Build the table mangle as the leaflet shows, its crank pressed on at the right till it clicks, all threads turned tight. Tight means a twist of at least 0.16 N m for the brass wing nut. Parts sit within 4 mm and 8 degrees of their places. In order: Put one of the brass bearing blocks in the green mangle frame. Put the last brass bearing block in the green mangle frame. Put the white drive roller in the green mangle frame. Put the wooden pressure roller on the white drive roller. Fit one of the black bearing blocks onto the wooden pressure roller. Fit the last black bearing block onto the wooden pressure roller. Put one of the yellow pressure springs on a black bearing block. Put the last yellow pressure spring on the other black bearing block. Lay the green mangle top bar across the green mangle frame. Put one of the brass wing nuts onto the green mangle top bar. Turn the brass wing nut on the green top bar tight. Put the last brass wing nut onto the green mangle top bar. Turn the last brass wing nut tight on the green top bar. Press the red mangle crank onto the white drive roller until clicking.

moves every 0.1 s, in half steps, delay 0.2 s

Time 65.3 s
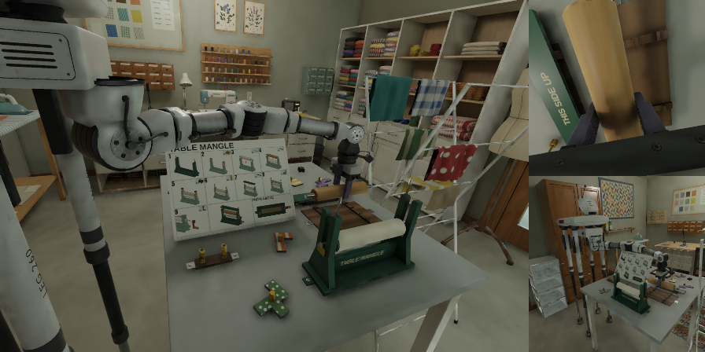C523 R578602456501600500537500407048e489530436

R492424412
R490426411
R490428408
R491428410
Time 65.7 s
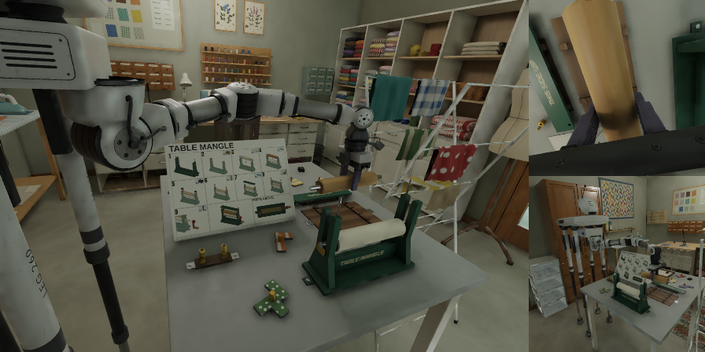C523 R577588441502600500537499407048e485522438

R490430408497498499500
R490432406
R489434404
R490438404500502500500
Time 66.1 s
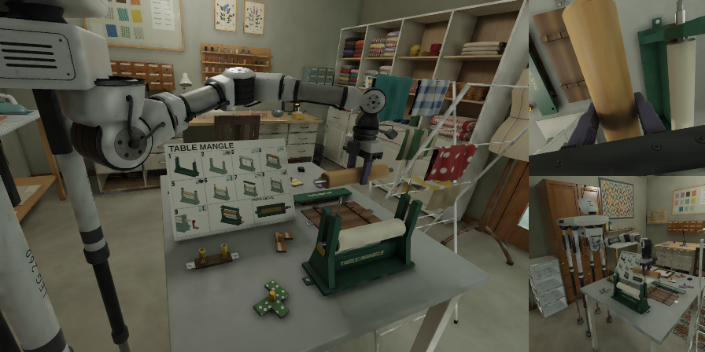C523 R574573420503600499538498408048e484510436

R491448405
R495460408501502502500e523484475
R501480423502502504500e531510477
R508500437500504504500
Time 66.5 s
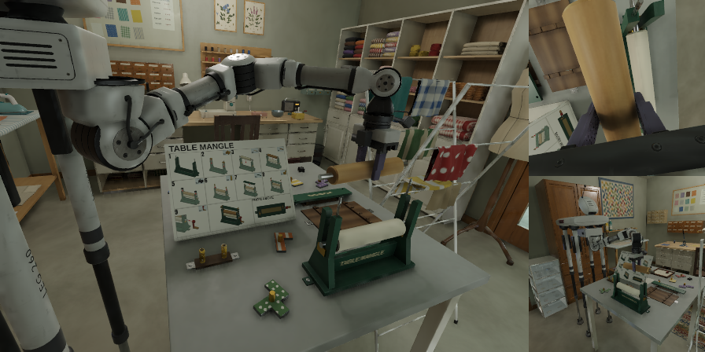C523 R572562401503600499538498407048e486504431

R510512459
R509510475501502502500
R504504491
R501500497
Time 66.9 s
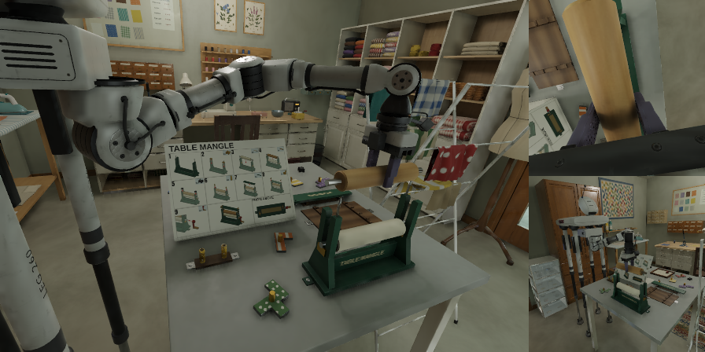C523 R574563389500600500536500407048e492507427

hold
hold
hold
hold
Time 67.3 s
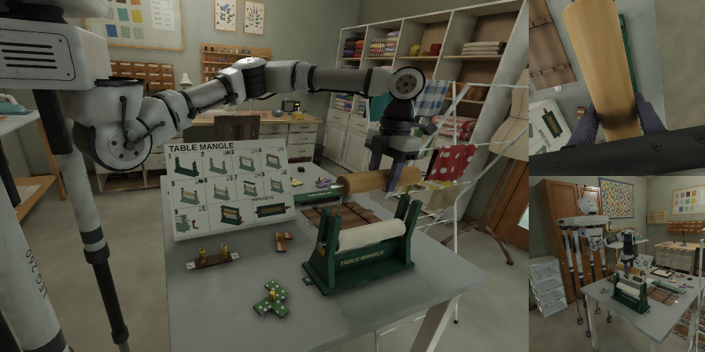C523 R574564389500600500536500407048e492507427

R502512499
R506532499
R504550500
R502556499
R498552501
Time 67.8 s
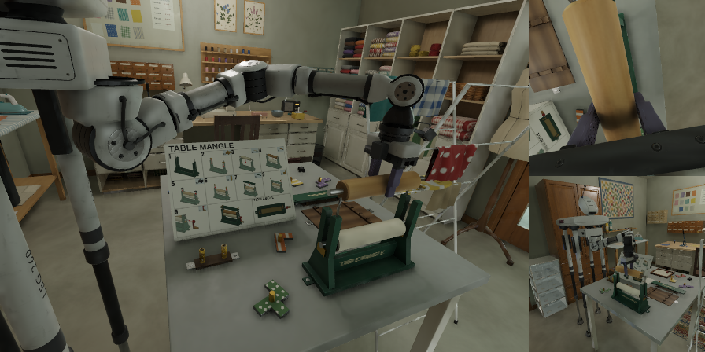C523 R575570389500600500535500406048e493510427

R500542500
R500534500
R499532498
R500530500
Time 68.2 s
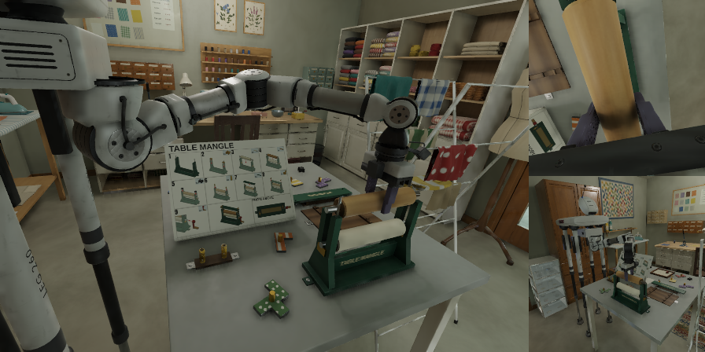C523 R575579389500600500536500407048e494514428

R498532501
R498530501
R500524500
R500514500
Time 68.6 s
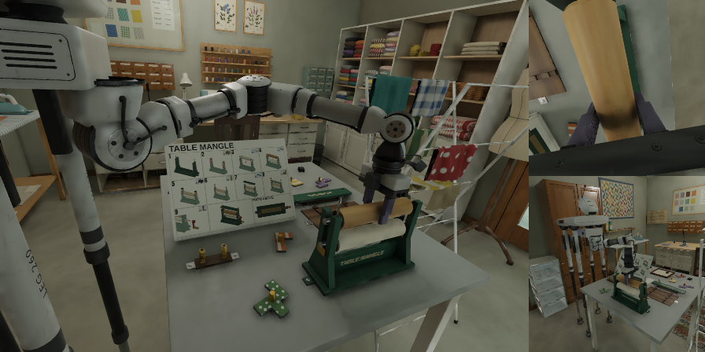C523 R575587389500600500535500406048e495517429

R499510498
hold
hold
hold
